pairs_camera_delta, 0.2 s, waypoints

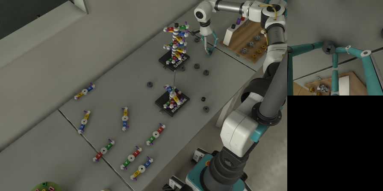R 424 -292 1548, 34 60 73, 34 -80 49, 22, tips 0 -39 200, 6 4 200, -6 4 200. Base. Camera 1936, -6 -54 -84

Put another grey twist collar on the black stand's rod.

position x=+0 y=+0 z=+0 grip=-15 thumb thumb_x=+0 thumb_y=+8 thumb_z=+0 index index_x=-1 index_y=-1 index_z=+0 middle middle_x=+1 middle_y=+0 middle_z=+0 | base forward=+0 left=+0 turn_left=+0.0
